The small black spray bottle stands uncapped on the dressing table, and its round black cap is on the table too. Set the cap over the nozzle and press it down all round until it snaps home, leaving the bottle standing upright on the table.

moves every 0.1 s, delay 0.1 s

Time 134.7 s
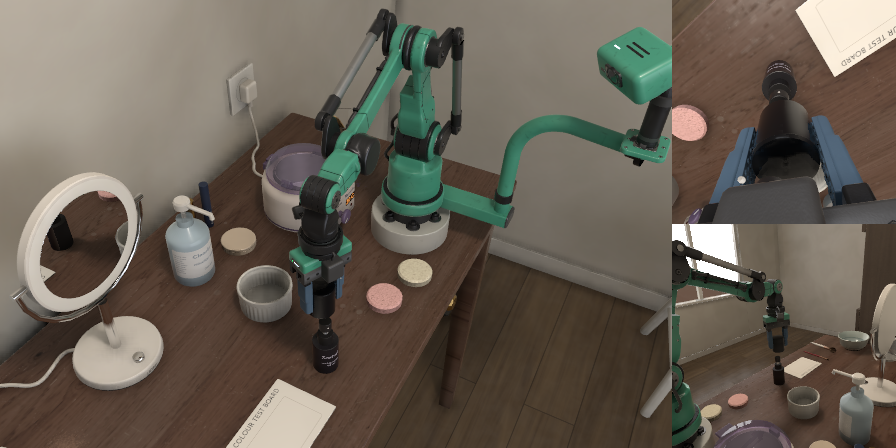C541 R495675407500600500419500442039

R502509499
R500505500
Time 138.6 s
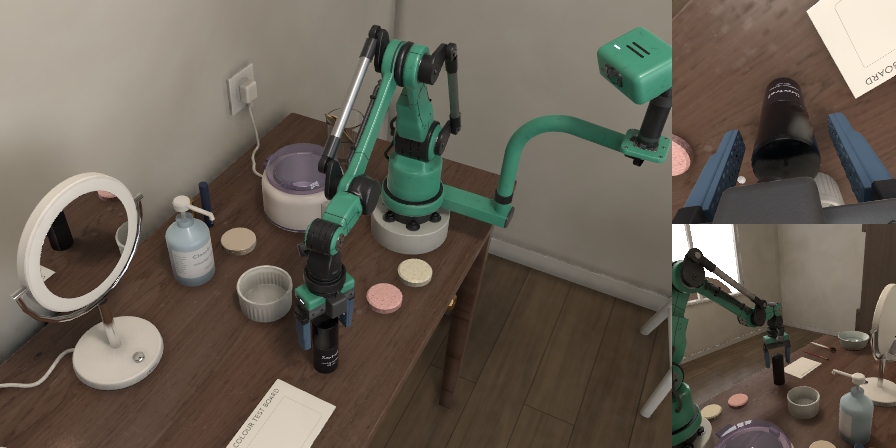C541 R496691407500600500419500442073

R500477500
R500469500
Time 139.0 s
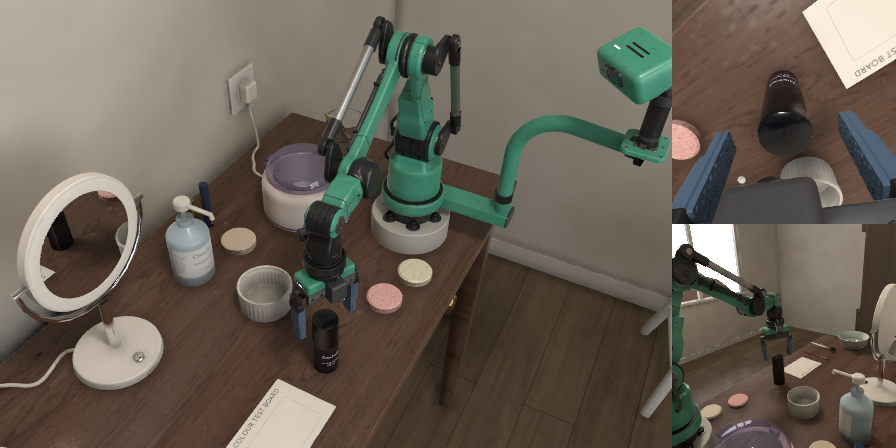C541 R496682407500600500419500442076

R500480500
R500487500
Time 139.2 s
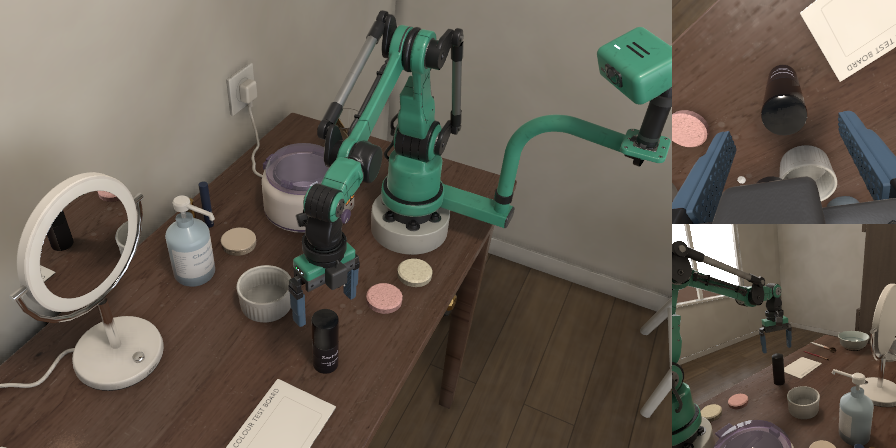C541 R496676407500600500419500442076

R500494500
R500498500
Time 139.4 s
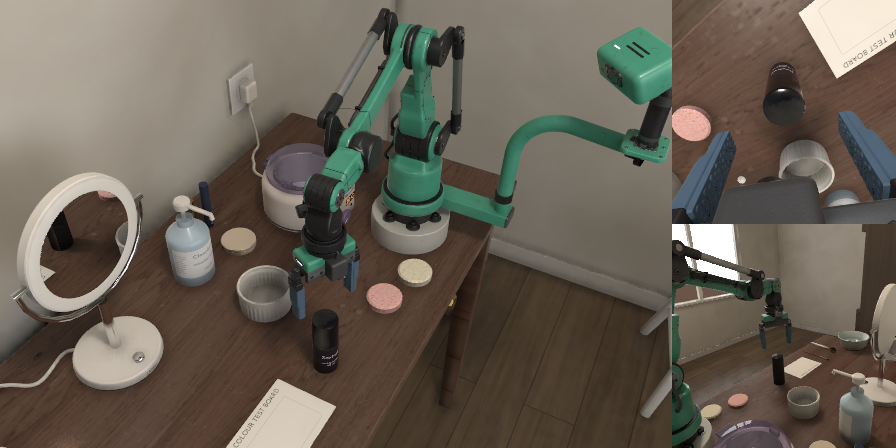C541 R496673407500600500419500442076

hold
hold
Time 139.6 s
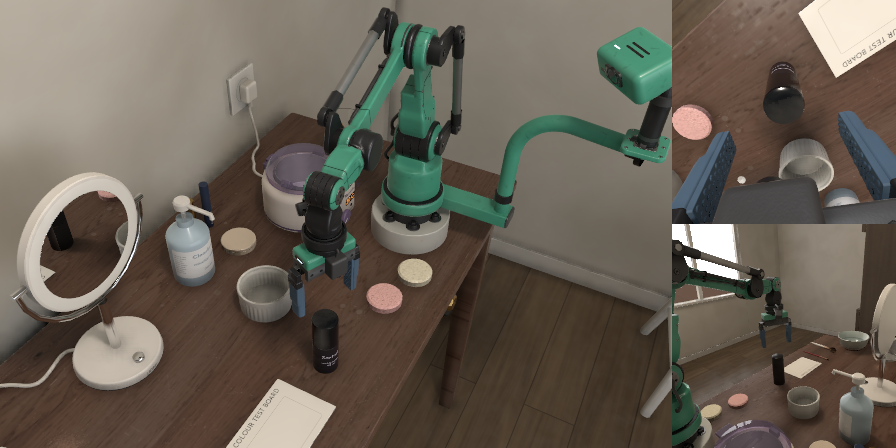C541 R496672407500600500419500442076

hold
hold
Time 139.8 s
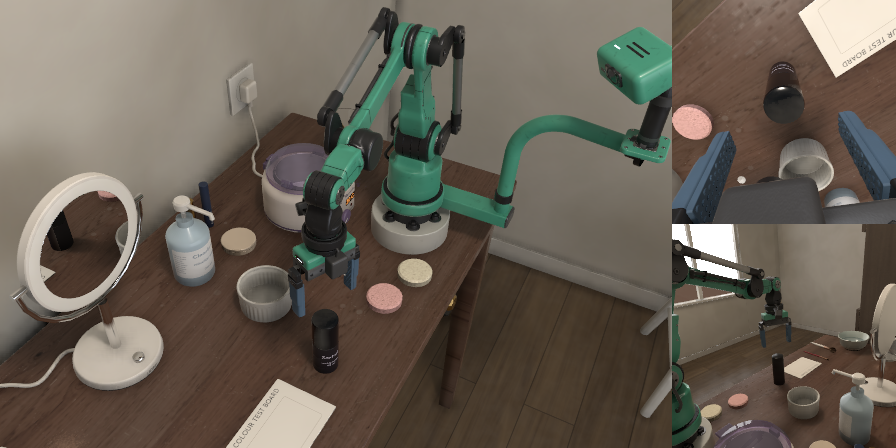C541 R496672407500600500419500442076

hold
hold
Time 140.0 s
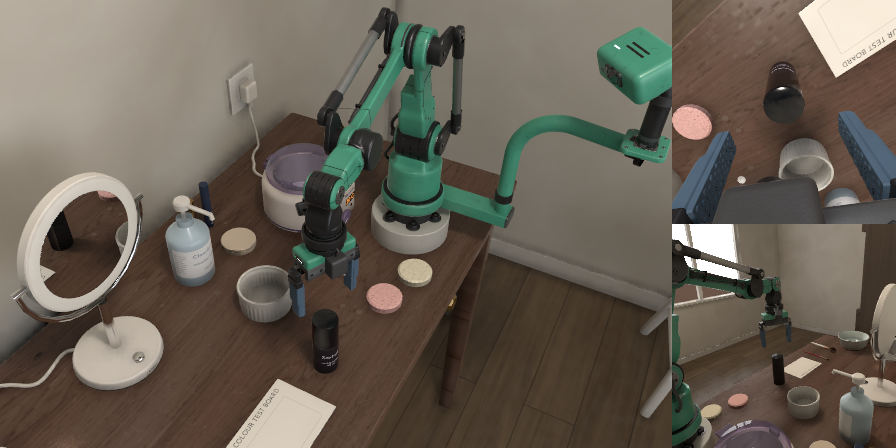C541 R496672407500600500419500442076

hold
hold
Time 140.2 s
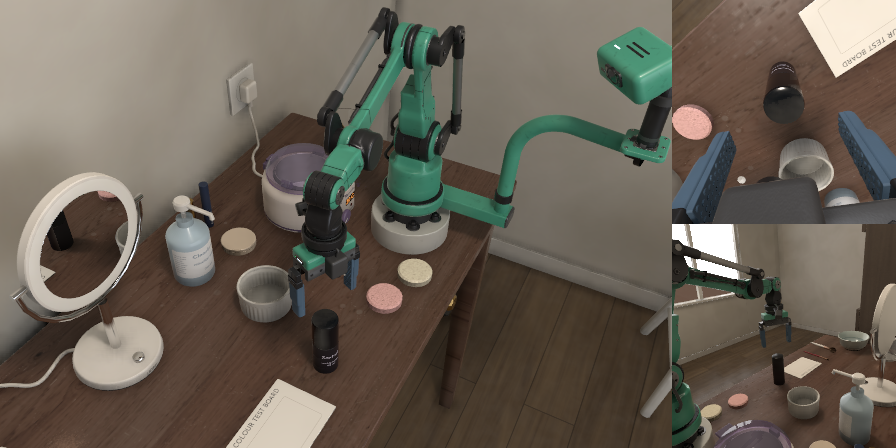C541 R496672407500600500419500442076

hold
hold
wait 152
done
